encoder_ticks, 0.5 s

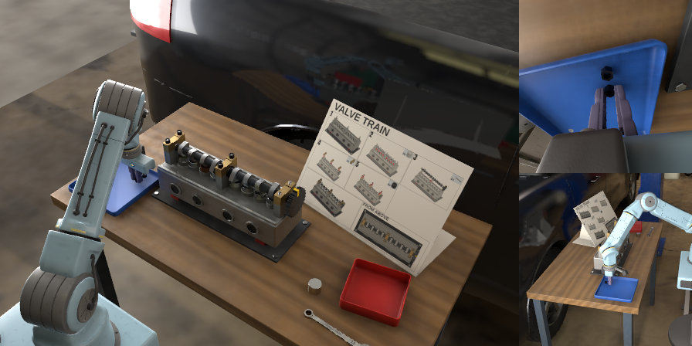R joints -19 53 25 89 -43 53 42, 539 323 21, 0 -1 -100, 1 -100 1, 12. Torso joints 493. Base. Camera -224 -666 1030, 63 44 -64, 57 -82 0
1836,2653,2336,3057,1555,2645,2526,12,493,0,0,2048

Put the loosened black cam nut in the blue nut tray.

1835,2654,2333,3058,1556,2639,2533,22,492,0,0,2048
